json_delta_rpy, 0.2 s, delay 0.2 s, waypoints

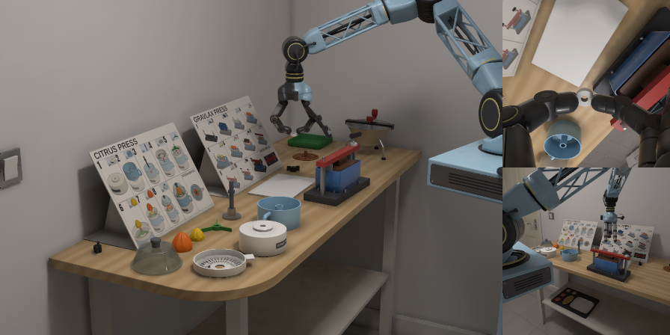R 753 119 211, -1 -1 -100, -70 -71 1, 14, tips 0 -22 158, 30 113 167, 0 16 160, -30 111 168. Base. Camera -858 1964 813, 67 -68 -28, -71 -70 0

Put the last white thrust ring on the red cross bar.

{"arm": {"position": {"x": -92.6, "y": 23.2, "z": -5.8}, "rotation": {"roll": 0.8, "pitch": -0.1, "yaw": -1.3}, "grip": 0.00, "thumb": {"thumb_x": 0.0, "thumb_y": 2.5, "thumb_z": -1.3}, "index": {"index_x": 0.0, "index_y": 3.7, "index_z": -3.0}, "middle": {"middle_x": 0.0, "middle_y": -3.3, "middle_z": -1.4}, "ring": {"ring_x": 0.0, "ring_y": 0.4, "ring_z": -0.5}}}
